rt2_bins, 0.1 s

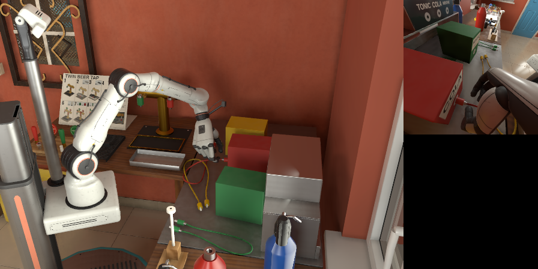R 681 115 65, 45 -3 -89, -50 -84 -23, 17, tips 24 40 155, 24 94 157, 9 62 105, -14 58 92, -31 56 83. Base. Camera 179 -1450 1072, 23 85 -48, 96 -27 -2

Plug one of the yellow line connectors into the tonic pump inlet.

0 120 119 128 126 131 120 225 128 128 128 128 128 128 128 128 128 128 128 128 128 127 129 128 128 128
